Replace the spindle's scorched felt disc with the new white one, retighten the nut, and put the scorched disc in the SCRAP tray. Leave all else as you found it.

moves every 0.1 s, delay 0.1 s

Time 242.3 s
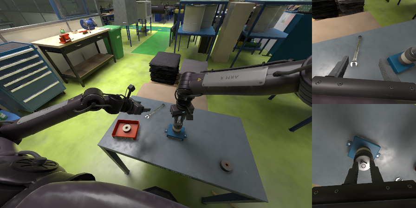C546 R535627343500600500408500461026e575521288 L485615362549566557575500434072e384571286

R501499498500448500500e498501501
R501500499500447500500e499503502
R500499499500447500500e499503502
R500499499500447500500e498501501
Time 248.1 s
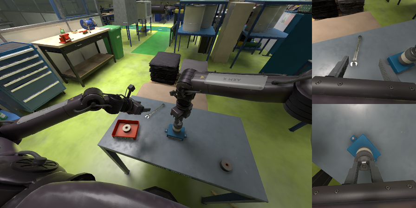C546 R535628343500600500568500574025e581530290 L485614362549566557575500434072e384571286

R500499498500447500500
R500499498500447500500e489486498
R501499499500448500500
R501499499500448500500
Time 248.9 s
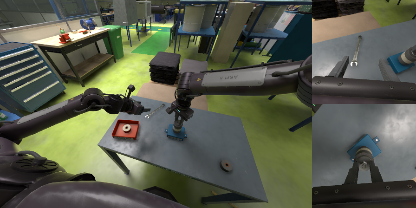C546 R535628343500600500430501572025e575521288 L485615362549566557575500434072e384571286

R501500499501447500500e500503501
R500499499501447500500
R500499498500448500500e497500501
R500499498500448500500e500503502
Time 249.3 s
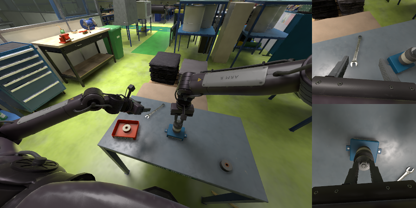C546 R535627343500600500401500490025e574521288 L485614362549566557575500434072e384571286

R501500499500447500500e499503502
R502499499500447500500e497501501
R501499498500448500500e498502501
R500499498500447500500e499503502
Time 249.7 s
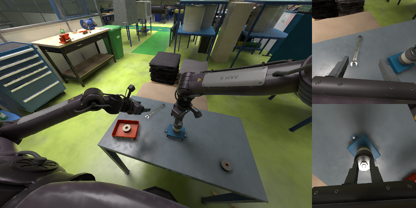C546 R535627343500600500438500422025e574521288 L485615362549566557575500434072e384571286

R500499498500447500500e498502502
R501499499500448500500e498501501
R501500499500448500500e498502501
R501500499500447500500
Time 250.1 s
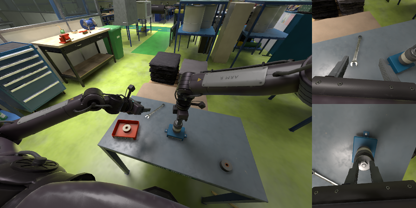C546 R535628343500600500513500401025e575521288 L485615362549566557575500434072e384571286

R501499499500450500485
R500499498500469500500
R500499498500489500500
hold
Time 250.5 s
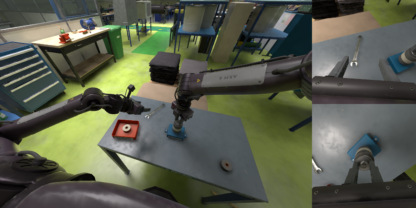C546 R535627343500600500558500419021e572518287 L485614362549566557575500434072e384571286

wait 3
R501499499500500500494
hold
hold
R501499499500523500500
R501499499500545500500
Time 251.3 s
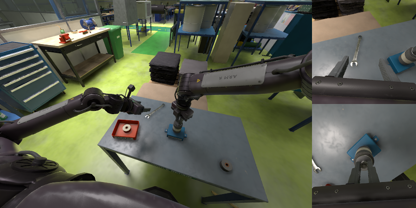C546 R535627343500600500555500416015e573519288 L485614362549566557575500434072e384571287

R501499499500552501500
R501499499501552500500
R501499499500553500500
R501499499500553500500
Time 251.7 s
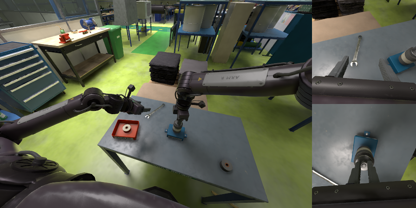C546 R535627343500600500488500401016e577523289 L485614362549566557575500434072e384571286

R501499499501552500500
R501499498501552500500
R500499498500553500500
R500499498500553500500
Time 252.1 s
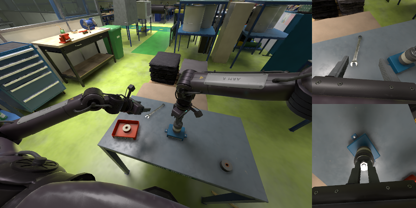C546 R535628343500600500415500448015e582532290 L485614362549566557575500434072e384571286

R500499498500552500500e502512503
R500499498500552500500e498504502
R500499498500552500500e497499501
R500499498500553500500e498501501
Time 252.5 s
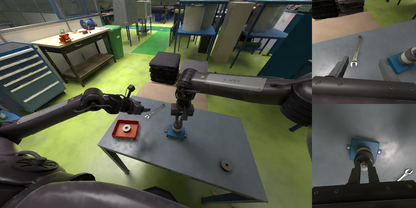C546 R535628343500600500403500525015e582534291 L485615362549566557575500434072e384571286

R500499498500553500500e497500501
R499499498500552500500
R499499498500552500500e498501501
R499499498500553500500e497500501
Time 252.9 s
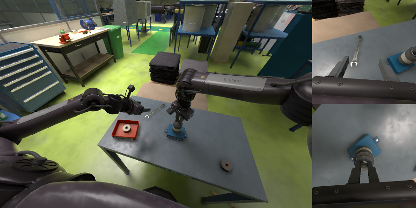C546 R535628343500600500451500587015e583535291 L485615362549566557575500434072e384571286

R499499498500553500500e497500501
R499499499500552500500e496499501
R499499499501552500500e498501501
R499499499501553500500e499502501
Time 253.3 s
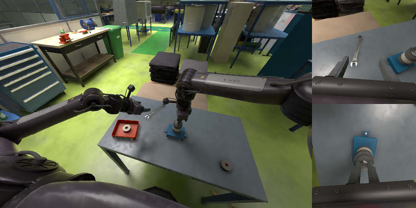C546 R535628343501600500528500596015e582534291 L485615362549566557575500434072e384571286

R499499499500553501500e499503501
R499499499501552501500e498500501
R499499500501552500500
R499499500501549500510e498501501
